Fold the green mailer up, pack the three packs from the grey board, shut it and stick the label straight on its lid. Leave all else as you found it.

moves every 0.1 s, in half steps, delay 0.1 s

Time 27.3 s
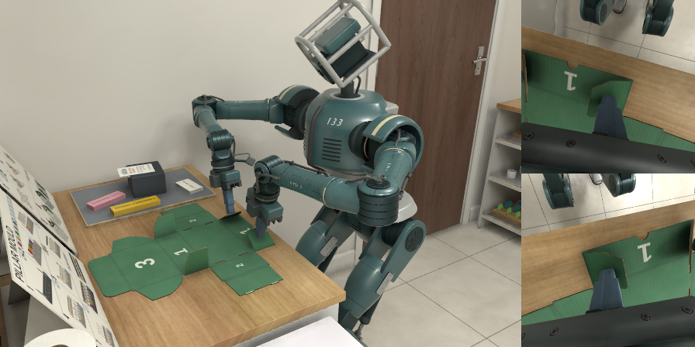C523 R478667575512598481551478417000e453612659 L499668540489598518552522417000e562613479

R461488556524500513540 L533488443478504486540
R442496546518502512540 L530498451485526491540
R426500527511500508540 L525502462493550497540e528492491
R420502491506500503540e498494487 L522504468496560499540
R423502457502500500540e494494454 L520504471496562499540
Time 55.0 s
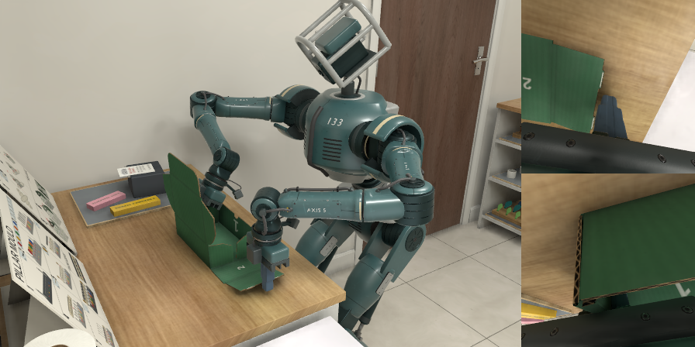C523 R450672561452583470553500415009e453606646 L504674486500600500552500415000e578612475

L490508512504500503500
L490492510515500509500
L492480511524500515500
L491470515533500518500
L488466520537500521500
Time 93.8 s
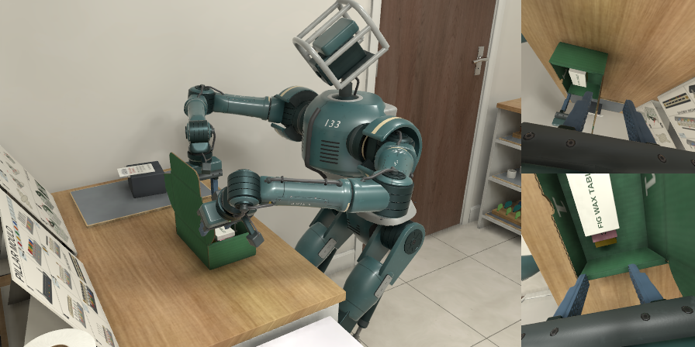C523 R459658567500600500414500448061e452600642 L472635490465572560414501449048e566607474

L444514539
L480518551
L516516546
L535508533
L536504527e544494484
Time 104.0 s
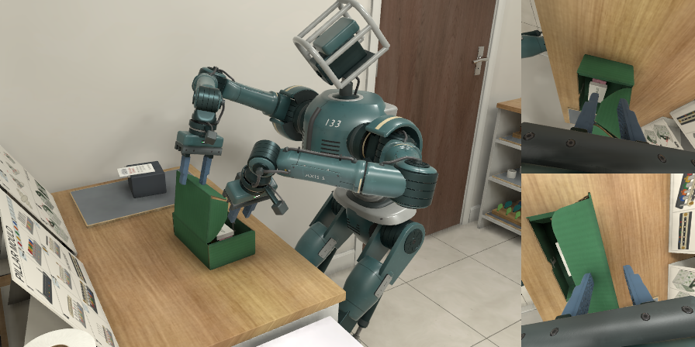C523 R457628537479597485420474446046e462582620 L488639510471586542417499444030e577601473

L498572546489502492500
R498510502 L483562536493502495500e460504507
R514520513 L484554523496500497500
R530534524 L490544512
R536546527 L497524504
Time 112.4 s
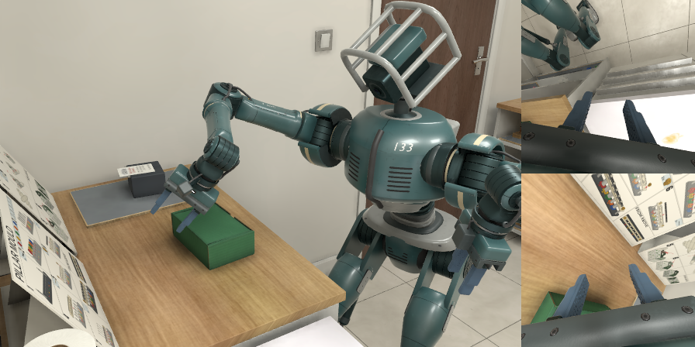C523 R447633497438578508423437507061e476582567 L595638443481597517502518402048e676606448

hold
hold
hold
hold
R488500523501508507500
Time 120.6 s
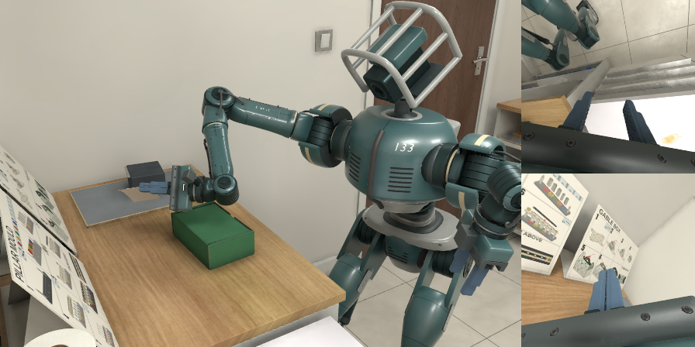C523 R425628532400500510505416554000e470591591 L595638443481597517503518402048e676606448

B498495497
B496490495
B493485492
B491480489
B489476487
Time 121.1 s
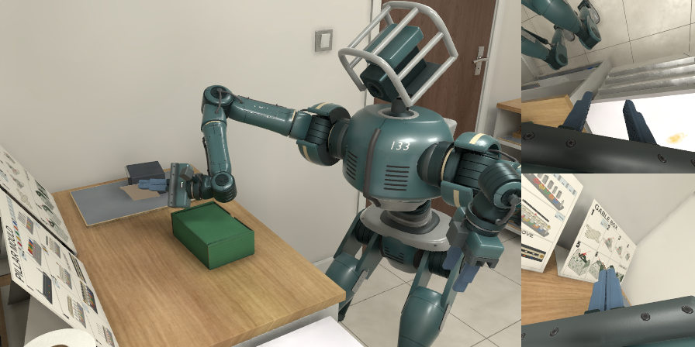C523 R423628538401500511506416554000e469591597 L591638446481597518501518402048e673606450

B487472485
B486469483
B485467481
B484465480
B483464480
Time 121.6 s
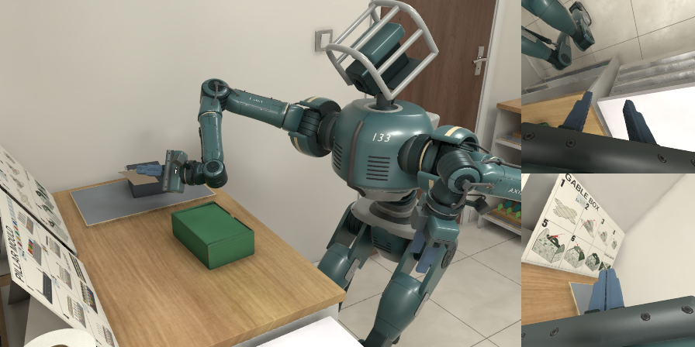C523 R415628564401500517509416553000e465591620 L578638463482597519495518402048e660606462

B483465481
B484465481
B485466481
B485467482
B486470483
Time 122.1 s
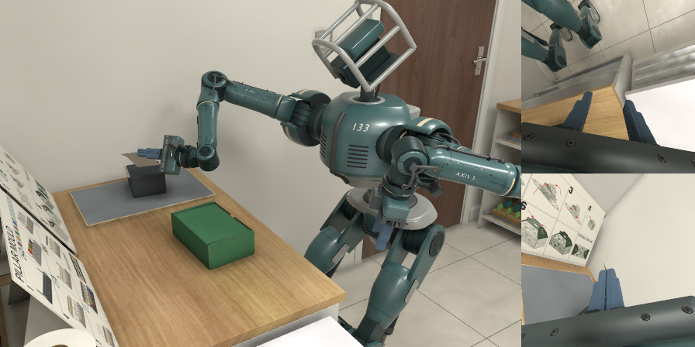C523 R408628598403500525513416553000e462591650 L563638485484597520488518402048e644606477

B488473485
B489477487
B491481489
B494486492
B496491495
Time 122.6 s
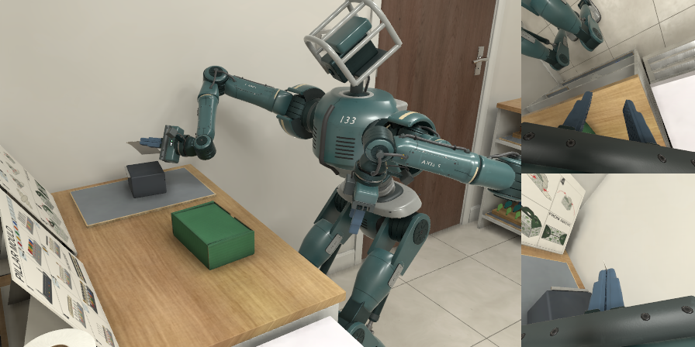C523 R405628623405500530516416552000e462591672 L553638501485597521482518403048e634606489

hold
hold
hold
hold
hold
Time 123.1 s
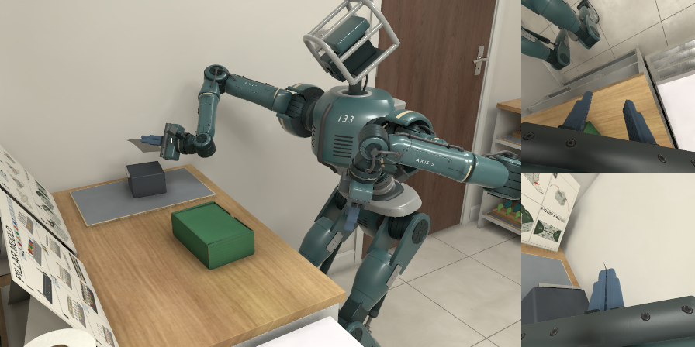C523 R405628626405500531516416552000e462591675 L552638503485597521482518403048e633606491

R516500479500494500500 L477496502498494501482
R534502455500486500500 L449490505496486501500
R548504434500480500500 L421484508496478501500
R558504422500476500500e494488453 L400480511493472502500
R564504415500474500500 L389478512491470504500
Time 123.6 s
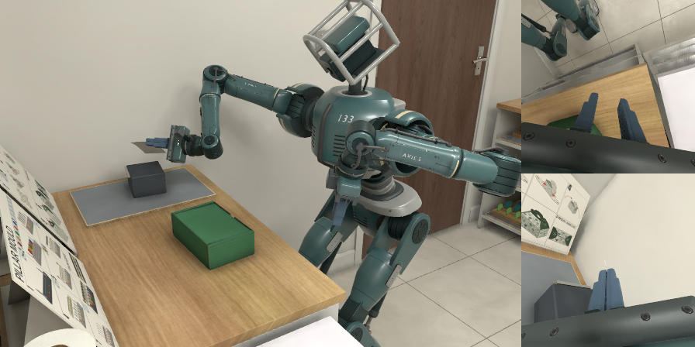C523 R411628618402500522512416553000e461590671 L542636504483597517491516402030e624602488

R565504416500474500500 L387476512491468504500
R564504415500476500500 L387476512493468504500e398452504
R564504415500474500500 L385476513493468504500
R564506413500474500500e505486427 L385476511491468504500
R564504415500474500500e516472415 L385476511491468504500
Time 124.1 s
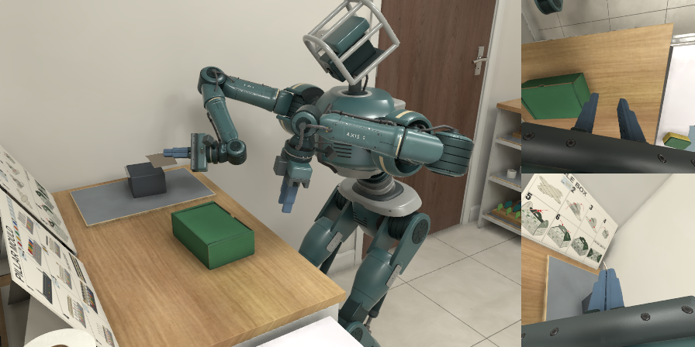C523 R429629595400500498498416554000e460589655 L511630507477597503520508402030e595589487

R564502415500474500500e525464413 L386476509490468506500
R565502416498474499500e536458410 L387478514490468506500
R566504414500474500500e542462410 L390480527491468504500
R564504415500474500500e541474422 L398484542491470504500
R564504415500474500500e537486431 L414490568495480503500
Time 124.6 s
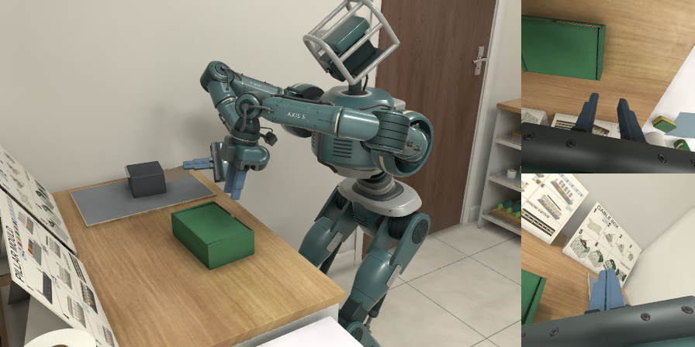C523 R447630572404500473486416552000e468579631 L480623512476596488548501412030e565581500

R563504417500474500500e544484435 L434496588
R566504414500472500500e545488437 L448502602
R563502417500474500500e536498449 L460508605
R553504433500480500500 L462522599
R538504450500484500500 L463536585
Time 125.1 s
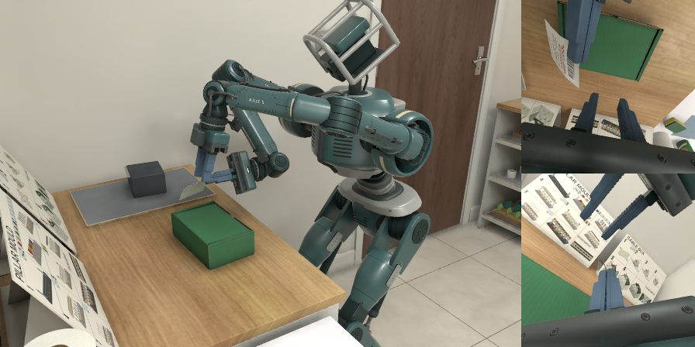C523 R465632549413500451473416547000e479576613 L462623536476596484556500417030e545578519

R520502472500490500500 L469542562
L477538541499500502500
L487522517
hold
hold
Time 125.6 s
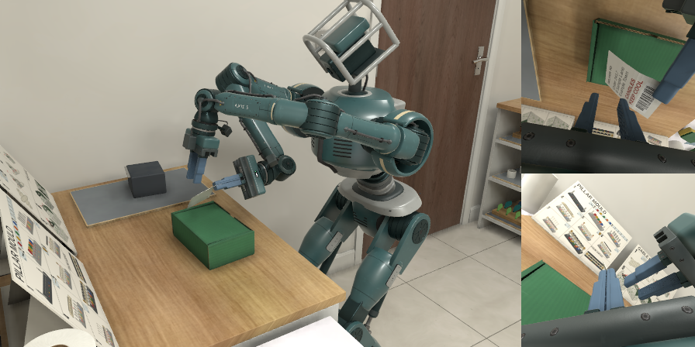C523 R471632542417500444470416545000e481577610 L455632551476596484556500417030e536583529

hold
hold
L500500500
R501498498
hold
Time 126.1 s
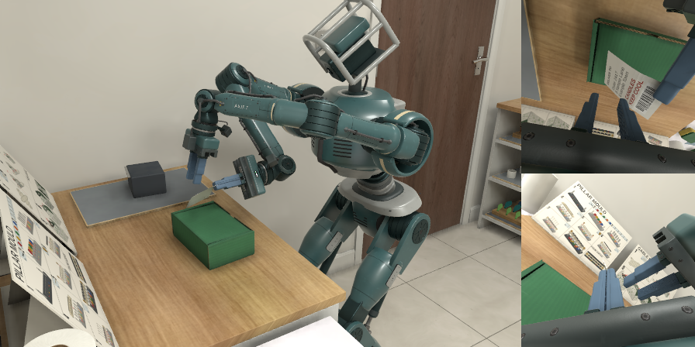C523 R471632542417500444470416545000e481577610 L455632551476596484556500417030e536583528

R501500498
hold
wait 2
R506522500
R511542499
R513542489
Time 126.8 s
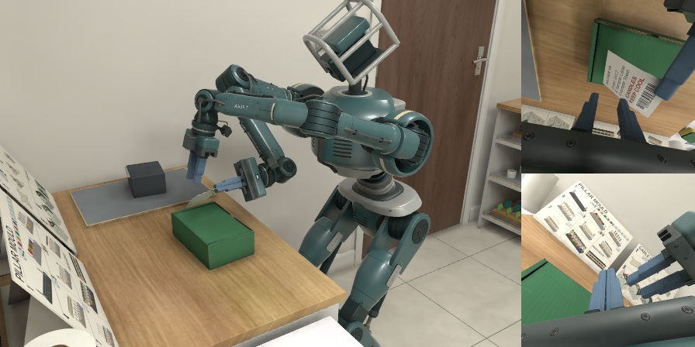C523 R472635541417500444470416545000e481579609 L455632551476596484556500417030e536583528

R513532481
R514530479
R513532481 L501502498
R512534485 L506516493
R509534488 L510536484e510506478
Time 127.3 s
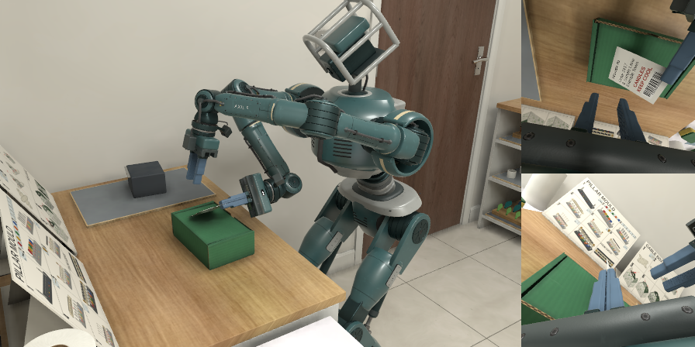C523 R475645537417500444470416545000e483588601 L455633551476596484556500417030e536583528

R507532489 L515554475e512512468
R504530493 L521566468e515520460
R503522497 L520566472e513524464
R501516498 L513560481e509524475
R501508498 L509552490
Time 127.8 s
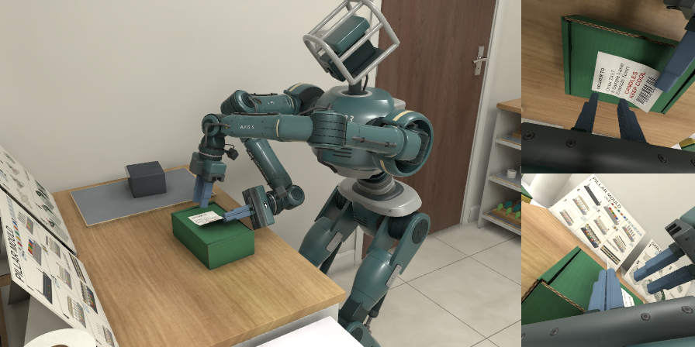C523 R477652535417500444470416545000e485595597 L459648544476596484556500417030e539588520

R500502500 L503544495
L502538499
L500530500
L500518500
R500496500500500500514
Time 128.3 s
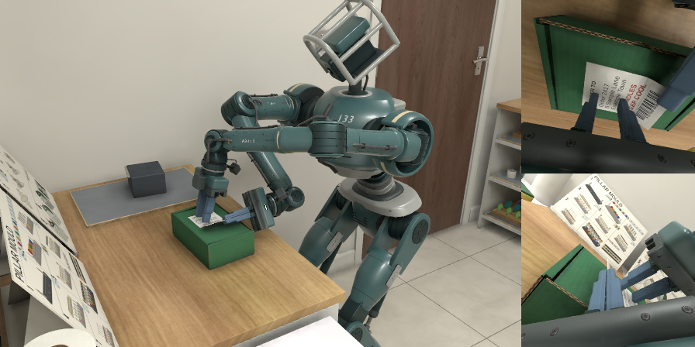C523 R477653534417500444469416545000e485596596 L460657543475595483556500417030e539592518

R500492500 L500516500
R504492501
R518496509
R536500520
R541502525e516500488
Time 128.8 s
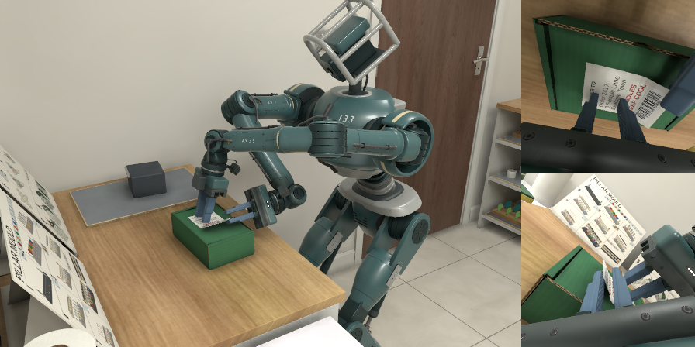C523 R479652536417500444470416545014e485595597 L460657543475595483556499417030e539593518

R537500524 L500514500
R521500514 L500502500
L501486498
L506474491
L513472483
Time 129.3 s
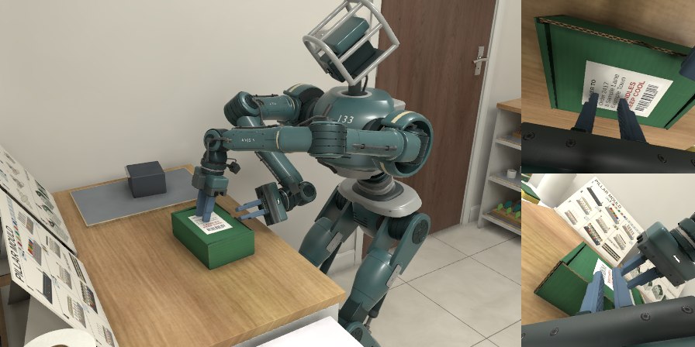C523 R486652541417500444469416545014e488595595 L460655543476596483556500417030e539592518

L520486470e523486475
L524500463e526490472
L518512470e518500478
L508524486e507508487
L503528497
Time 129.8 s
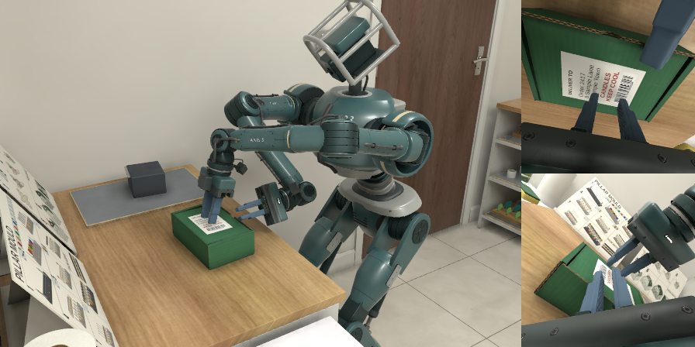C523 R486652540417500444469416545014e488595595 L465654535476596484556500417030e545590512

L501526498
L500518500
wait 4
R499502498
hold
hold
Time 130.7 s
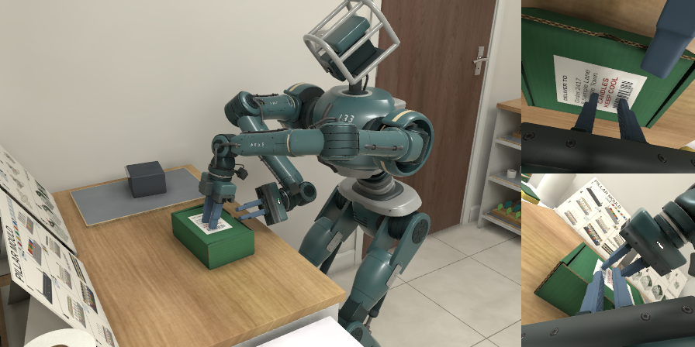C523 R486652540417500444470416545014e488595594 L465657535475595483556500417030e545591511

hold
L500498500
L502482499
L503456497
R499498504500500500526 L512440493500500500510
R489494518504500493500 L535448476
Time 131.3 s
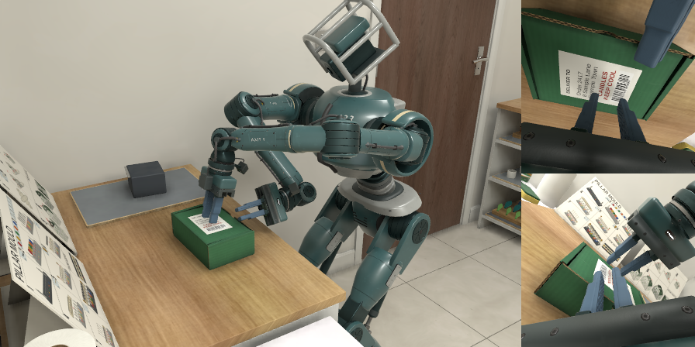C523 R486652540417500444469416545014e488595594 L466651535476596484556500417030e546590511

R477488533510500484500 L560464460e561472458
R461480554517500474500e454432573 L573474451e573476451
R450474572523500467500e445414606 L575480449e577484452
R446472581527502461500e441418638 L575484449e578492454
R445472583527502460500e449428662 L575486449e581496459
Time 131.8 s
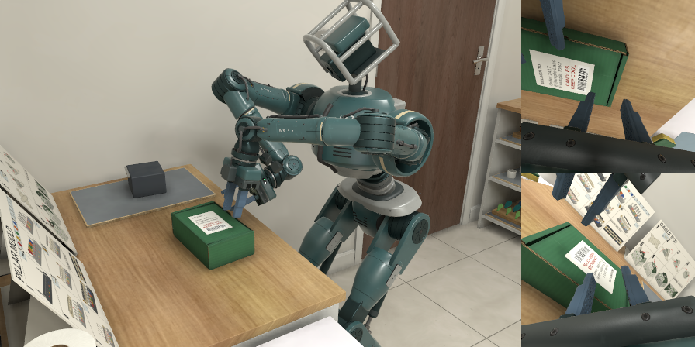C523 R476647554420527446451419532040e478582610 L484642523475596484556500417040e562583500

R447472583525500461500e467440675 L575484449
R451472578524500463500e485458670 L572484453
R459478564518500470500 L560488460
R472484544512500478500e498500595 L543492470
R484494523507500489500e498506547 L523496483
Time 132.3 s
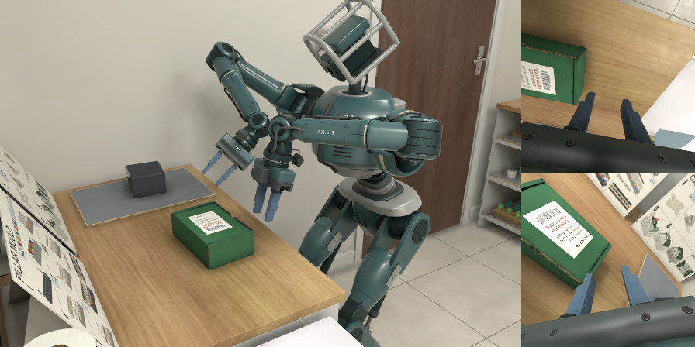C523 R463640574435561455427434517040e470568654 L502639511475596484556500417040e584583491

R492498506503502497500e498504514
hold
hold
hold
hold
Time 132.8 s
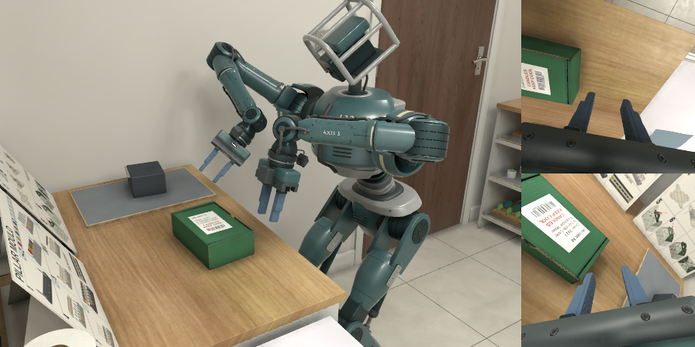C523 R462640576436564457425436515040e469569660 L504638510476596484556500417040e587584490

hold
hold
hold
hold
hold
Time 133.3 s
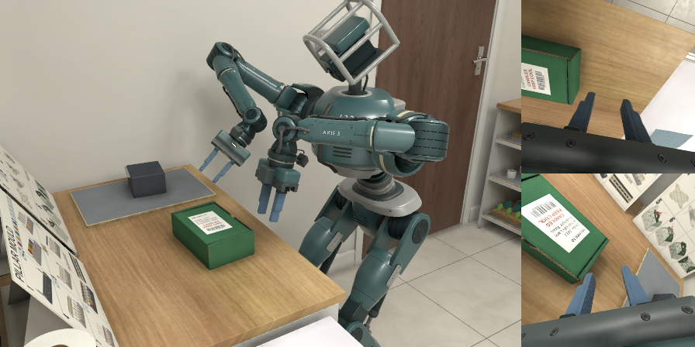C523 R462640576436564457425436516040e469569660 L504638510476596484556500417040e587584490

done
